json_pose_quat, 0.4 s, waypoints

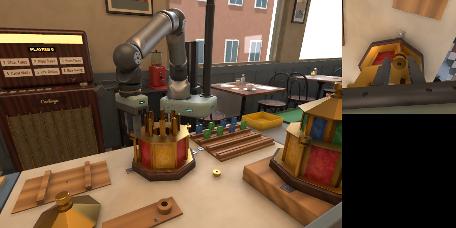R 656 136 132, 0 0 -100, -32 -95 0, 31. Base. Camera 1059 485 362, -84 -45 -32, -46 89 -2
{"arm": {"position": [0.656, 0.136, 0.132], "rotation": [0.001, 0.987, -0.160, 0.000], "gripper": 0.031}, "base": [0.000, 0.000, 0.000]}

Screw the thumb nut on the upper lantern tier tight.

{"arm": {"rotation": [0.001, 0.985, -0.174, 0.000], "gripper": 0.000}, "base": [0.000, 0.000, -0.001]}
